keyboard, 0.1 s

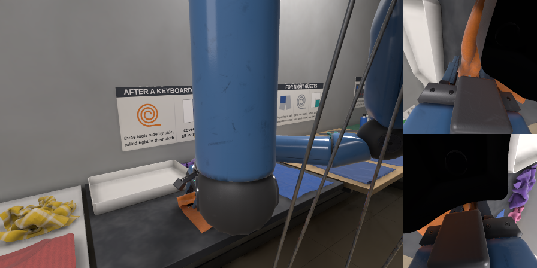R 66 354 720, -28 83 47, -43 -55 72, 33. L -40 351 664, -28 83 47, 43 55 -72, 49. Base. Camera 388, -1 20 98, 100 4 0

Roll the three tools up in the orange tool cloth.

R> r1 w1 i2 j1 x3 L> r2 s1 i2 j1
